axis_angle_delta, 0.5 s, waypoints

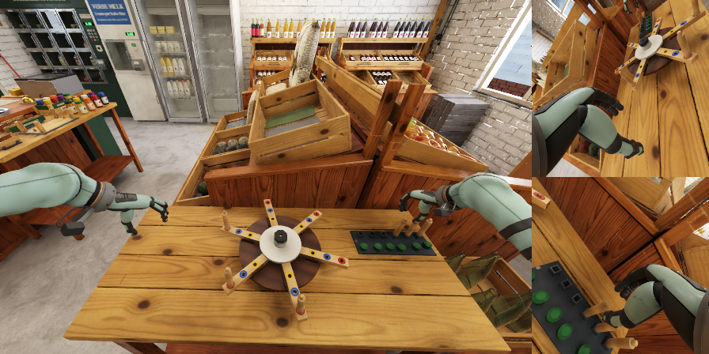R 553 -441 947, -1 1 -100, 98 20 0, 35, tips 12 15 105, 18 63 105, 3 63 105. L 452 303 1012, 0 0 -100, -63 77 0, 58, tips 13 -3 105, 18 -75 105, 3 -75 105. Base. Head 1 32. Camera 134 1 1412, 79 1 -61, 1 -100 0

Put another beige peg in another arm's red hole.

right position: 0.1 -0.2 -1.3; rotation: -0.35 -0.24 -0.91 1.8; gripper: 3.5; thumb: 0.0 0.1 0.0; index: 0.0 -0.2 0.0; middle: 0.0 -0.2 0.0
left position: 0.0 0.0 0.0; gripper: 5.9; thumb: 0.0 0.0 0.0; index: 0.0 0.0 0.0; middle: 0.0 0.0 0.1
base: 0.0 0.0 0.0
